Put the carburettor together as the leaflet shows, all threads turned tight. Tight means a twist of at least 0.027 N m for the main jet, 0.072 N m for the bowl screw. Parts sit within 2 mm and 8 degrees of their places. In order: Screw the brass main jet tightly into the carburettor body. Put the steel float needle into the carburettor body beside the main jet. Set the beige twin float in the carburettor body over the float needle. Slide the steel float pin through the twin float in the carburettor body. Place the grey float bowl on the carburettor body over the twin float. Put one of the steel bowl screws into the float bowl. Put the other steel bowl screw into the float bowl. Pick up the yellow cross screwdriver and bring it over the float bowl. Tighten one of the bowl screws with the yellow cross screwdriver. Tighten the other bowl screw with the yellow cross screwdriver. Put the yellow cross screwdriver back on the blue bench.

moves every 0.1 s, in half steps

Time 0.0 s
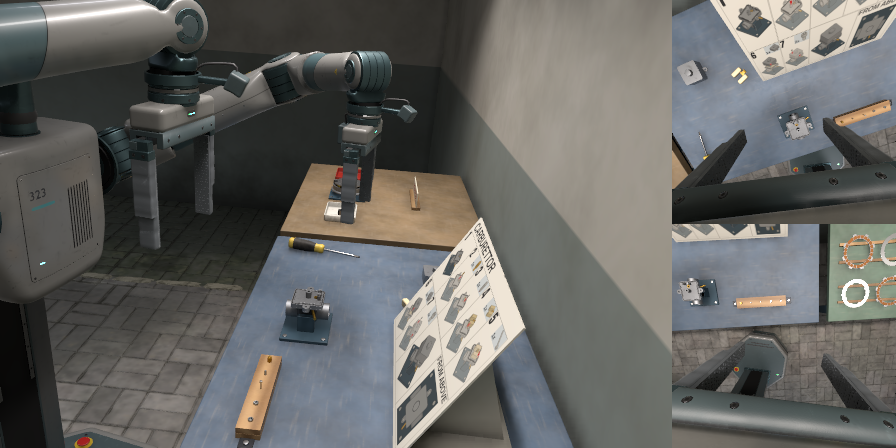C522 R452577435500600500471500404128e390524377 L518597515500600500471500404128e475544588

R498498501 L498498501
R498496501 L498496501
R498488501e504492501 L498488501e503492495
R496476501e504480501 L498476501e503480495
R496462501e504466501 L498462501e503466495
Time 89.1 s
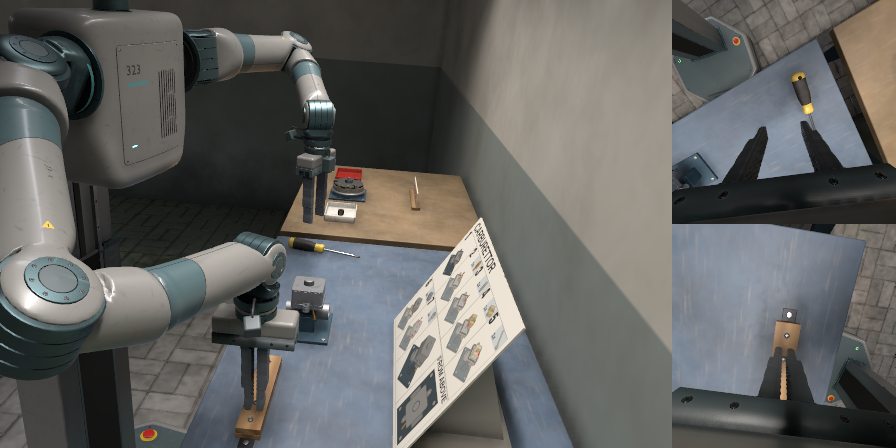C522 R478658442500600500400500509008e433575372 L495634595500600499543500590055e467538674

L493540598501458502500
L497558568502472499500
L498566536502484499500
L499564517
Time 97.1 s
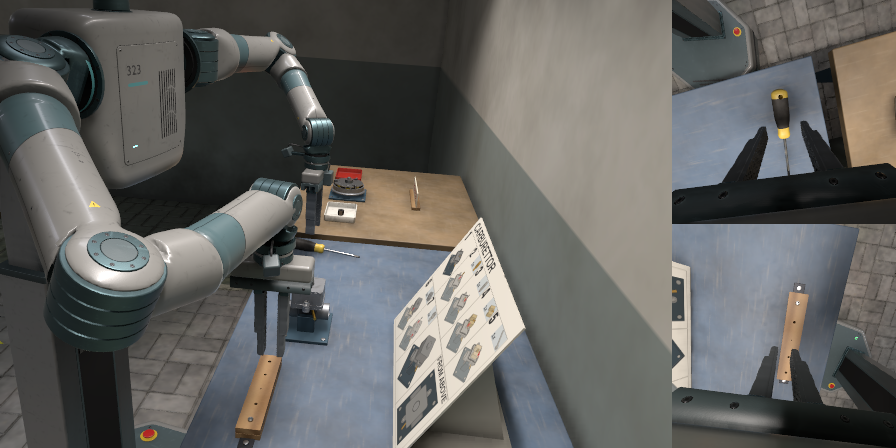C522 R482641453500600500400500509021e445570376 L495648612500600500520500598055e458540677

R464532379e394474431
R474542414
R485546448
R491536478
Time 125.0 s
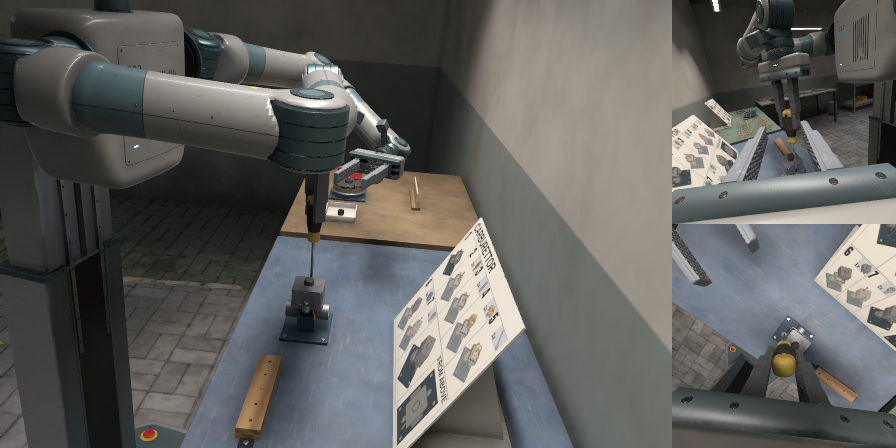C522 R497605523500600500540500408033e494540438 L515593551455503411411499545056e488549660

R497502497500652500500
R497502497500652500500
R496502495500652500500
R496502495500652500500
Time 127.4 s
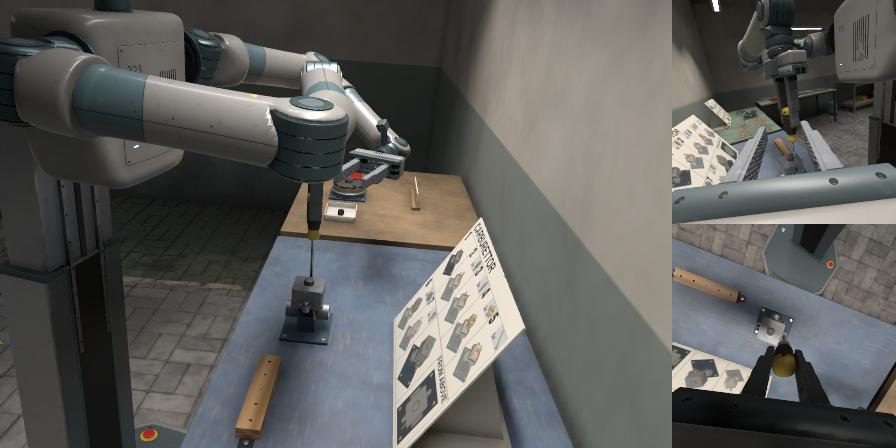C522 R497603522500600500478500598033e493543438 L515593551455503411411499545056e488549660

R499498498500358500500
R499498496500358500500
R499498496500356500500
R499498496500356500500
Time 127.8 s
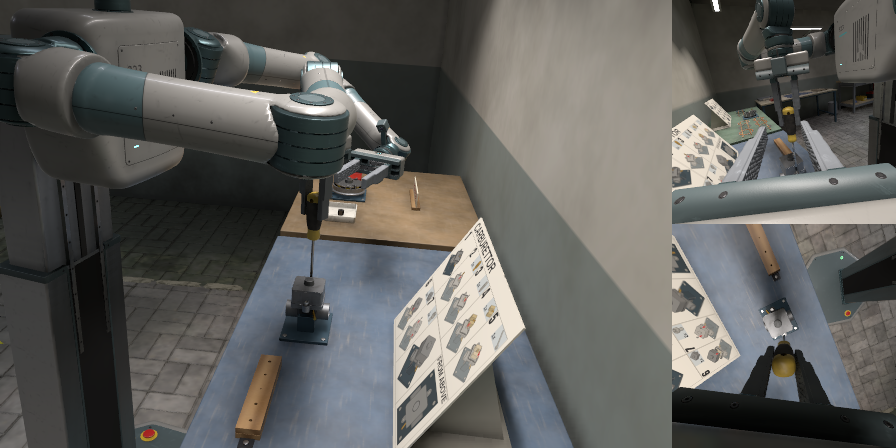C522 R497603522500600500415500553033e494542437 L515593551455503411411499545056e488549660

R498498499500356500500
R498498501500356500500
R498498501500356500500
R498498501500356500500
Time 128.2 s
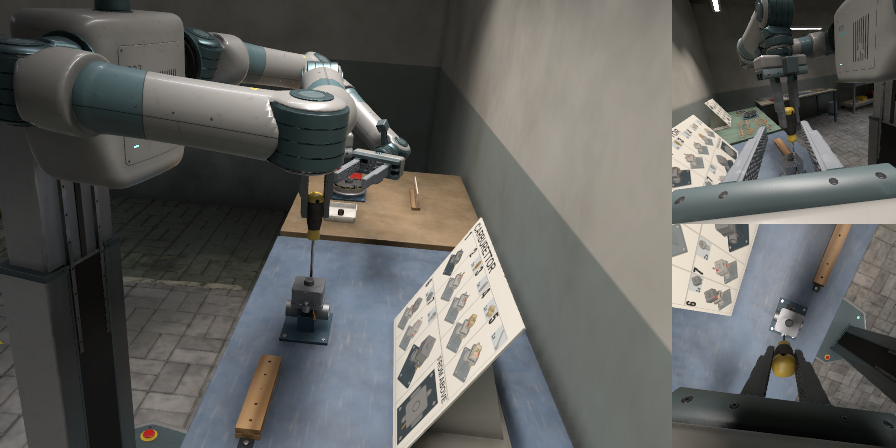C522 R497603522500600500401500486033e494540437 L515593551455503411411499545056e488549660

R498498499500358500500
R498498499500358500500
R498496499500356500500
R498496501500356500500
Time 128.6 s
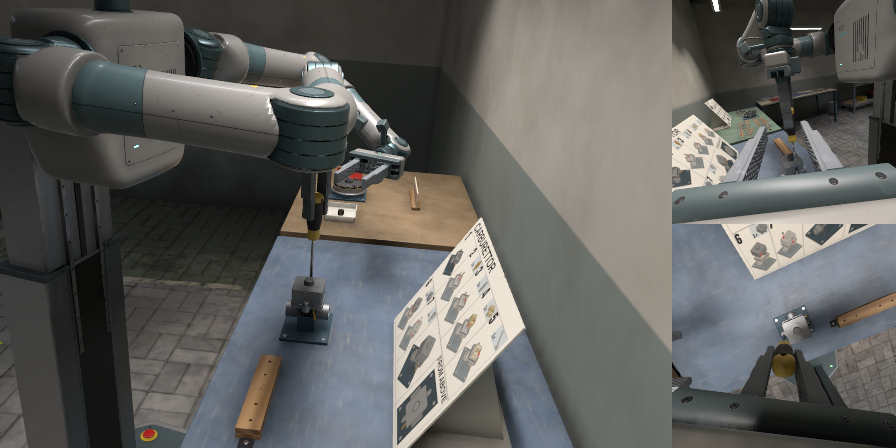C522 R497603522500600500448500414033e494540437 L515593551455503411411499545056e488549660

R498496501500356500500
R498498501500356500500
R498498501500356500500
R496498499499356498500
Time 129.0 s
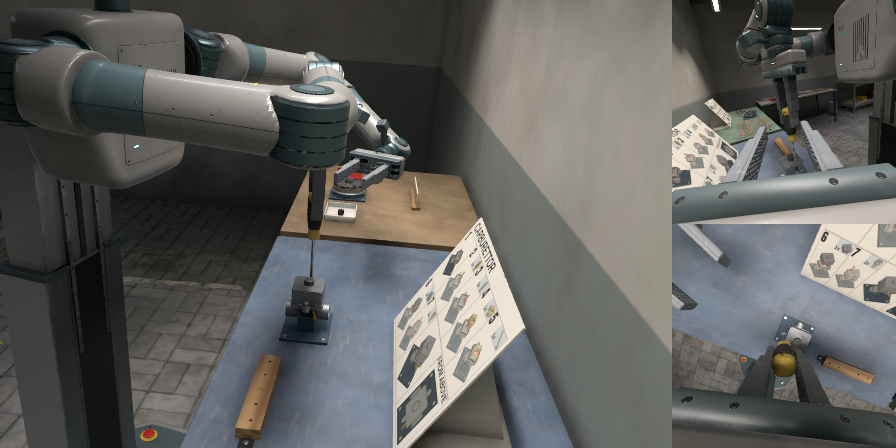C522 R497603523500600500516500401033e494539438 L515593551455503411411499545056e488549660

R496498499499356498500
R496500499499356498500
R496502499500364500500
R496506499500402500500
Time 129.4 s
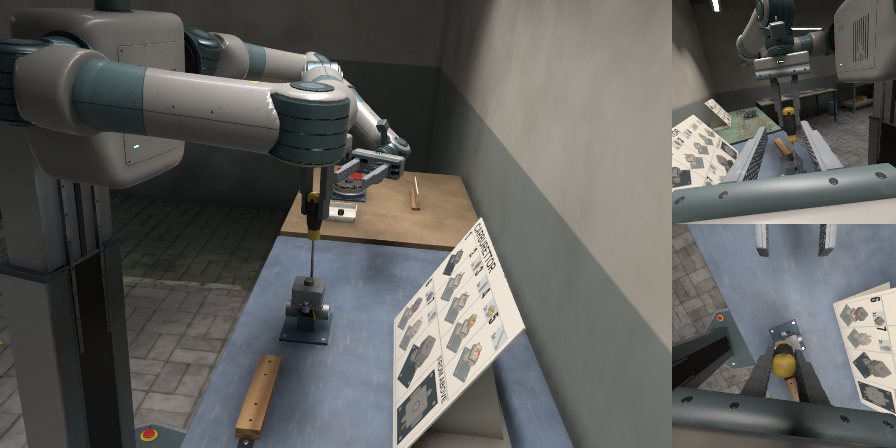C522 R497603523500600500587500450033e494538438 L515593551455503411411499545056e488549660

R496510499500444500500
R498510499
hold
hold
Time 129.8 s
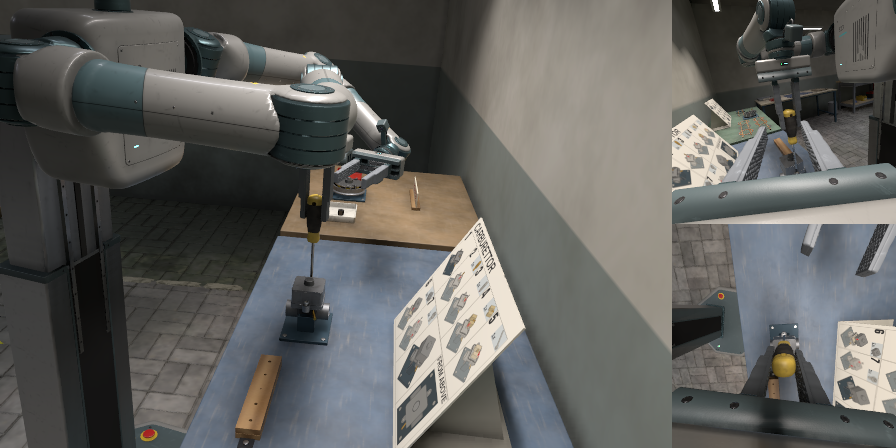C522 R497605523500600500596500473033e494539438 L515593551455503411411499545056e488549660

hold
hold
R498502499500546500500
R498502499500594500500
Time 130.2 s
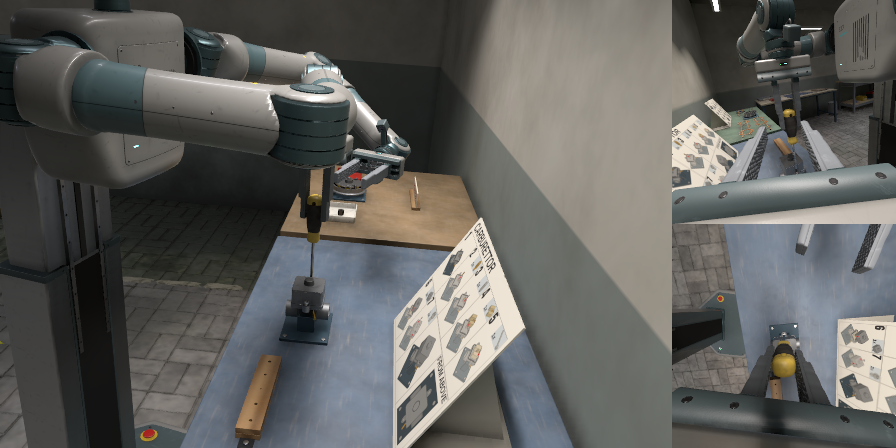C522 R497605523500600500593500462033e494539438 L515593551455503411411499545056e488549660

R499502498500630500500
R499502496500644500500
R499502496500650500500
R499502496500652500500
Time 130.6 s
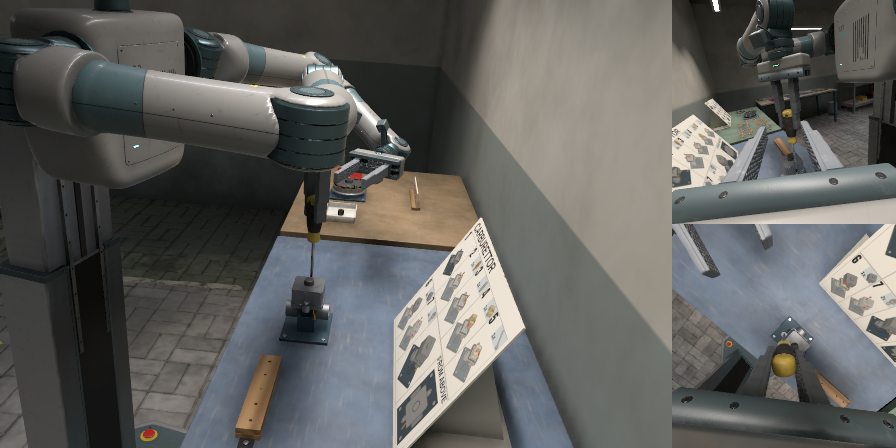C522 R497605523500600500540500408033e494540438 L515593551455503411411499545056e488549660

R497502497500652500500
R497502497500652500500
R497502497500652500500
R496502495500654500500
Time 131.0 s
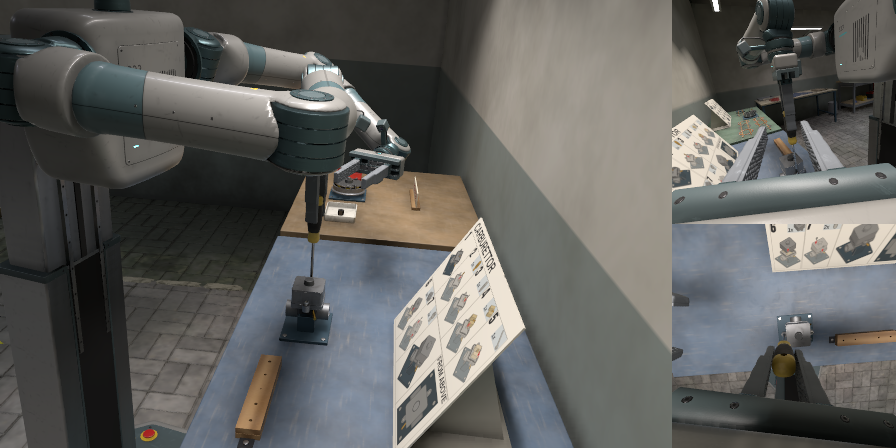C522 R497605523500600500459500409033e494541438 L515593551455503411411499545056e488549660

R496502495500654500500
R496502495500654500500
R495502497500652500500
R495502497500652500500
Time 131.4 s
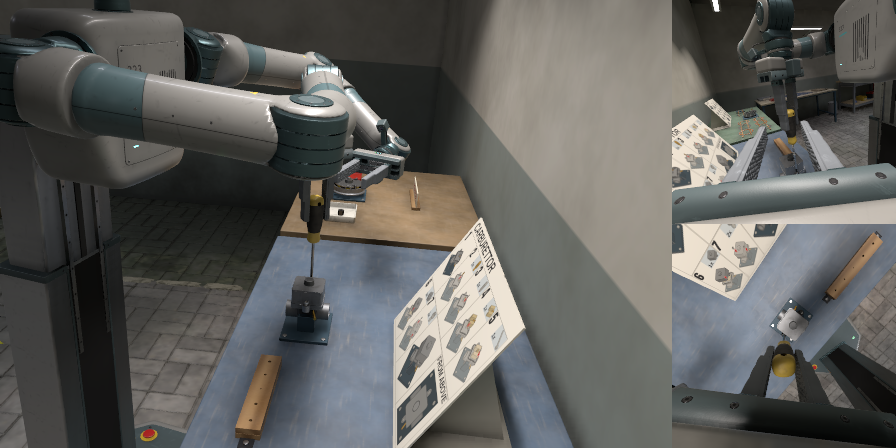C522 R497605522500600500409500459033e493542437 L515593551455503411411499545056e488549660

R495502497500652500500
R495502497500654500500
R495502497500654500500
R495502497500654500500
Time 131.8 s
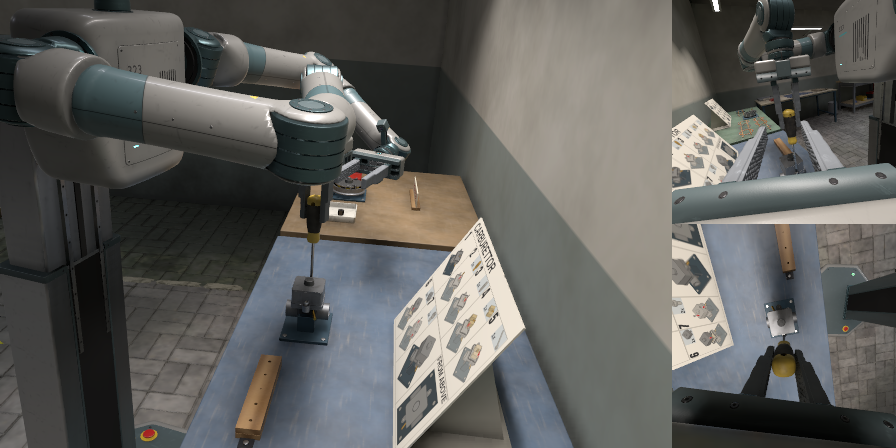C522 R497605522500600500413500550033e493544437 L515593551455503411411499545056e488549660

R496502499500652500500
R496502499500650500500
R496502499500640500500
R496502499500628500500
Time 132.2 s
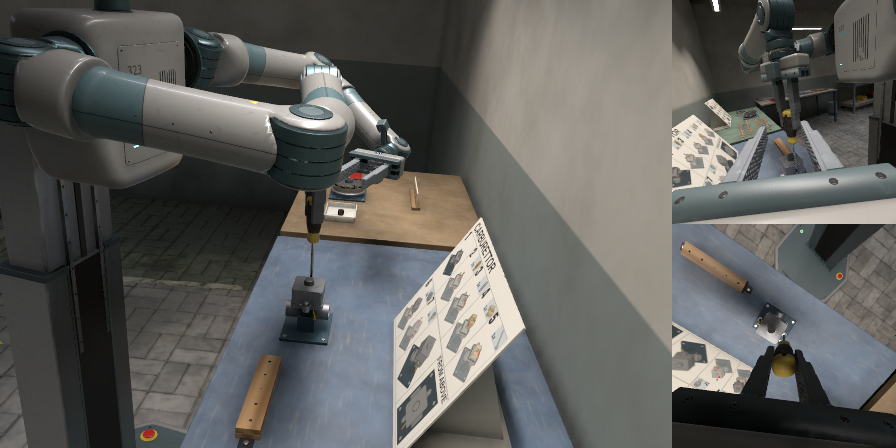C522 R497605522500600500475500597033e493546438 L515593551455503411411499545056e488549660

R496502499500620500500
R496500499500610500500
R498494499500580500500
R498488499500538500500
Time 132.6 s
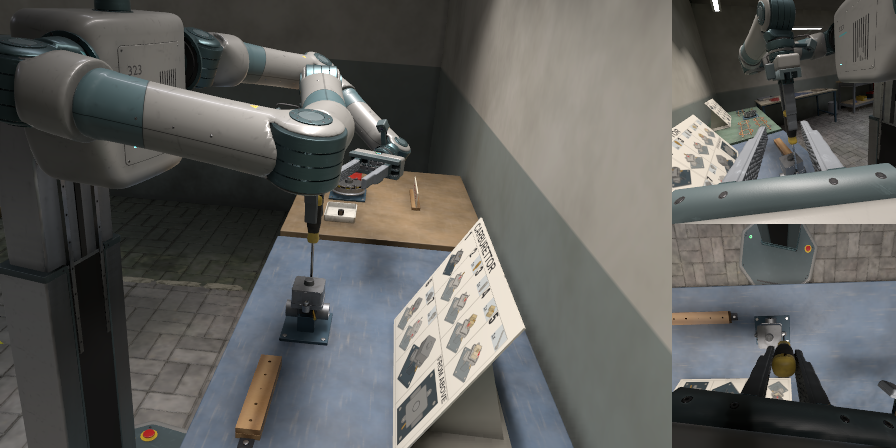C522 R497605523500600500529500596033e493547438 L515593551455503411411499545056e488549660

R498486499500476500500
R497488497500420500500
R497492497500382500500
R497496497500366500500
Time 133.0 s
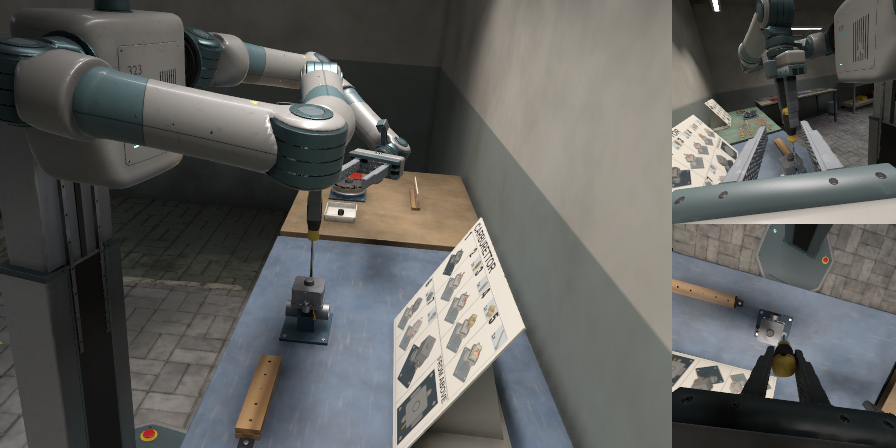C522 R497603522500600500488500599033e493546438 L515593551455503411411499545056e488549660

R498498499500360500500
R498498499500358500500
R499498498500356500500
R499498496500356500500
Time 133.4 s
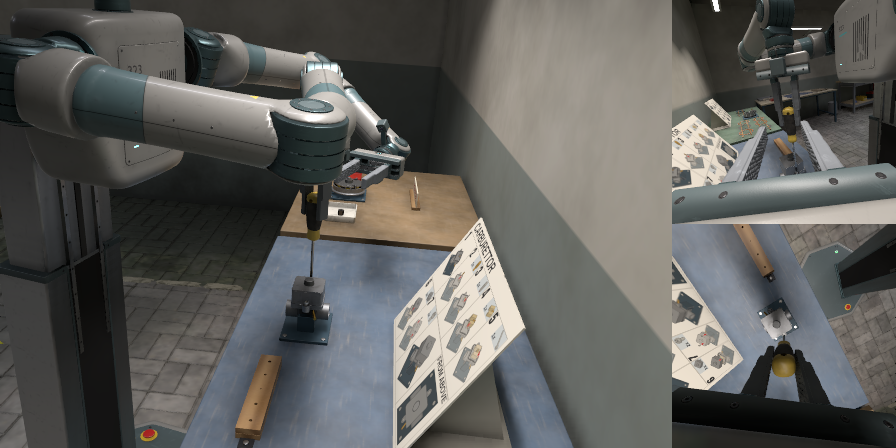C522 R497603522500600500421500561033e493544438 L515593551455503411411499545056e488549660

R499498496500356500500
R498498499500356500500
R498498499500356500500
R498496501500356500500
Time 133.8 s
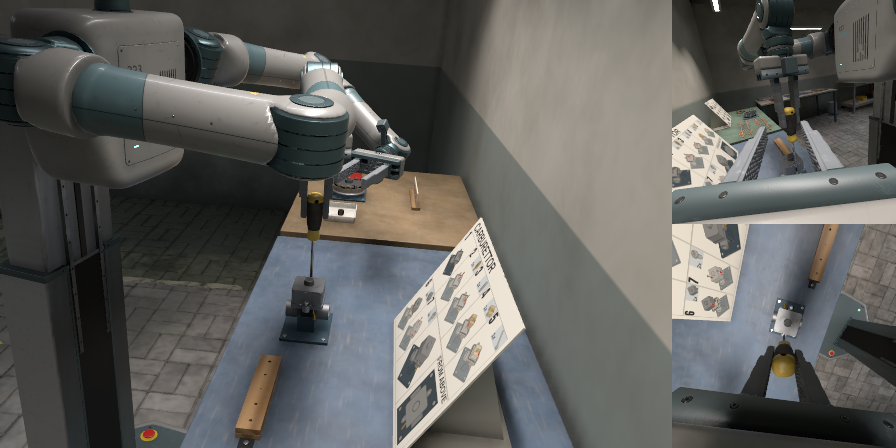C522 R497604522500600500400500496033e493542437 L515593551455503411411499545056e488549660

R500496500500358500500
R500498500500358500500
R498498499500356500500
R498498499500356500500
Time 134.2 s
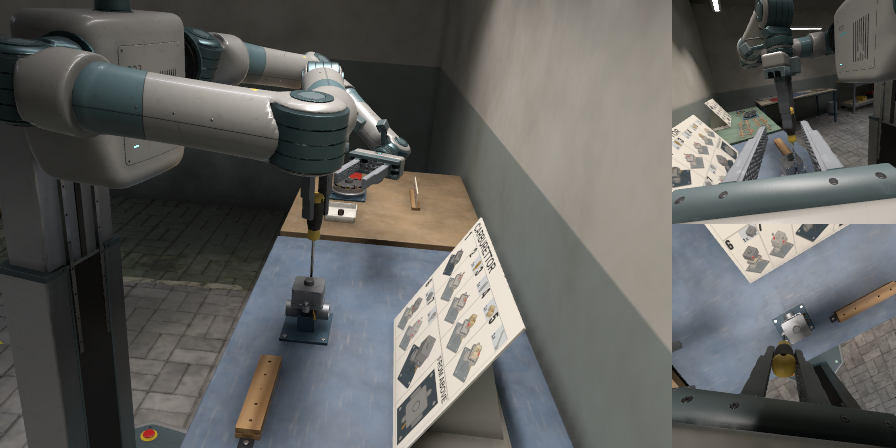C522 R497603522500600500440500420033e494541437 L515593551455503411411499545056e488549660

R498498499500356500500
R498498501500356500500
R498498501500356500500
R496498501500356500500
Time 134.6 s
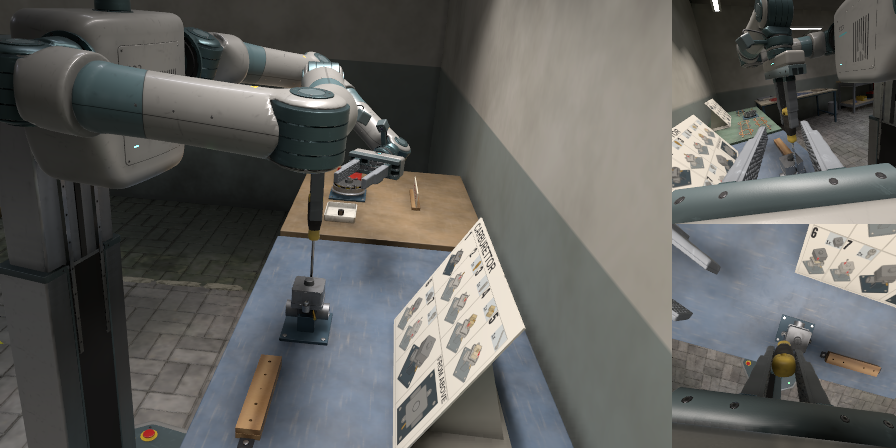C522 R497603523500600500516500401033e494540437 L515593551455503411411499545056e488549660

R496498501499356498500
R496498499499356498500
R496498499500356500500
R496500499500364500500
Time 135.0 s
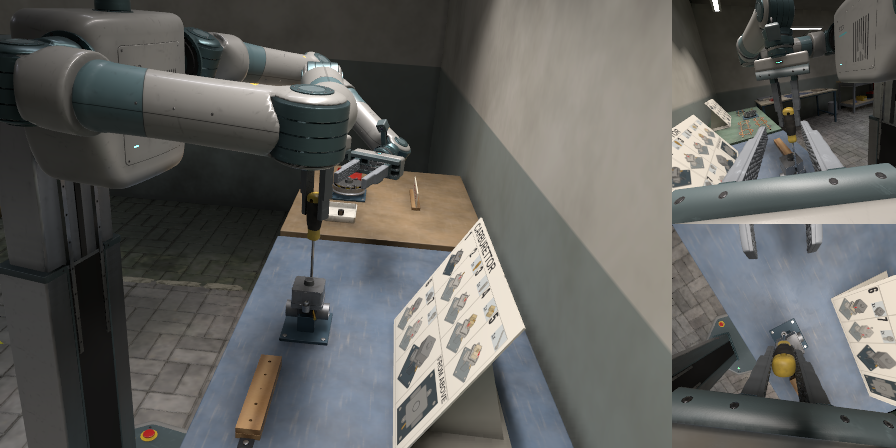C522 R497604523500600500576500435033e494539438 L515593551455503411411499545056e488549660

R496506499500402500500
R496512499500452500500
R498510499500522500500
R498506499500582500500
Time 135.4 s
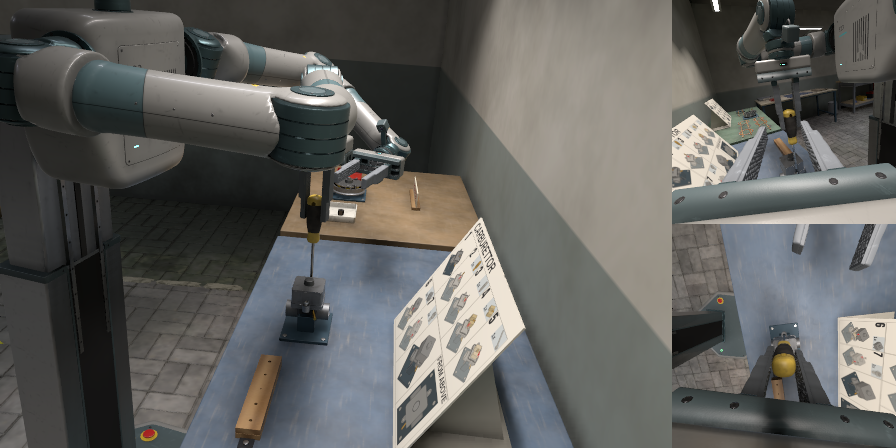C522 R497605523500600500592500461033e494539438 L515593551455503411411499545056e488549660

R499502498500622500500
R499502496500642500500
R499502496500650500500
R499502496500652500500
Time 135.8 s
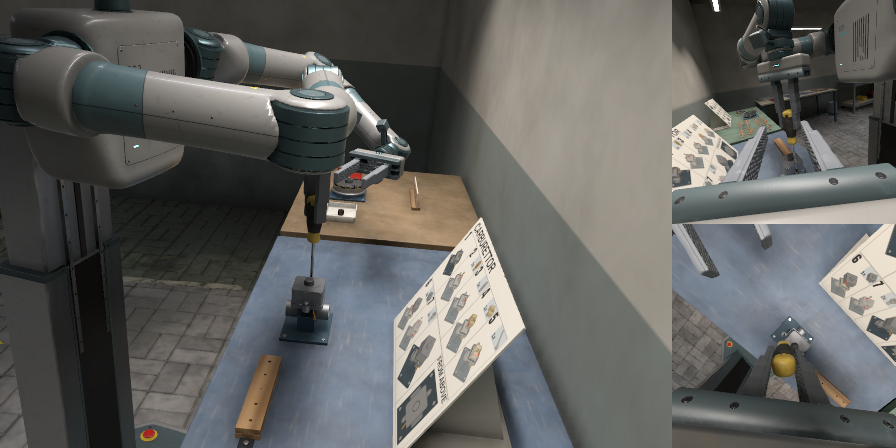C522 R497605523500600500540500408033e494540438 L515593551455503411411499545056e488549660

R497502497500652500500
R497502497500652500500
R497502497500652500500
R496502495500652500500e498524501
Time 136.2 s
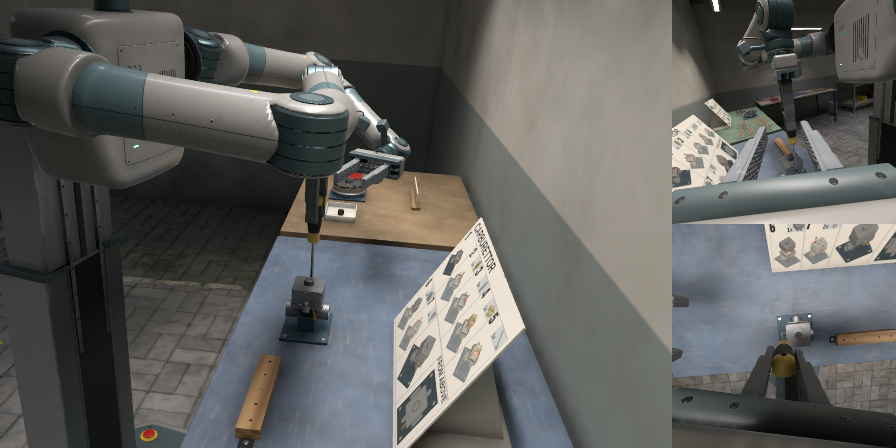C522 R497605523500600500459500409033e494542438 L515593551455503411411499545056e488549660

R496502495500652500500
R496502495500652500500
R494502495500652500500
R495502497500652500500
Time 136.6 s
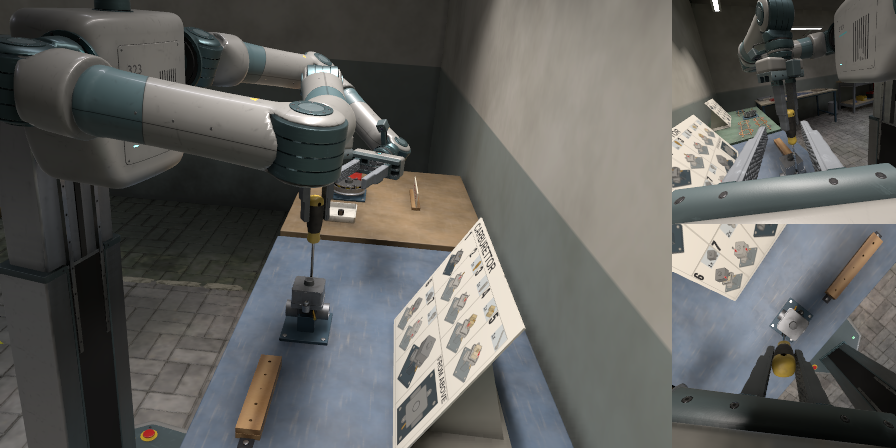C522 R497605522500600500409500460033e493545438 L515593551455503411411499545056e488549660

R495502497500652500500
R495502497500652500500
R495502497500652500500
R495502497500652500500
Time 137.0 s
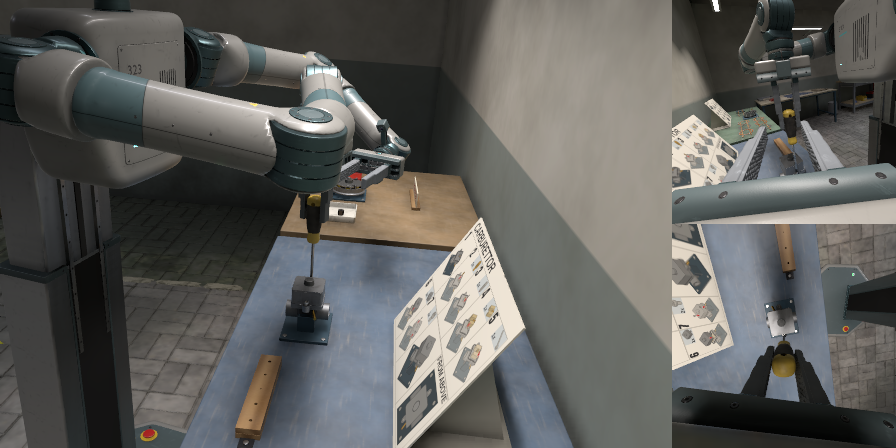C522 R497605522500600500413500550033e493547438 L515593551455503411411499545056e488549660

R496502499500652500500
R496502499500650500500
R496502499500640500500e502484501
R496502499500628500500
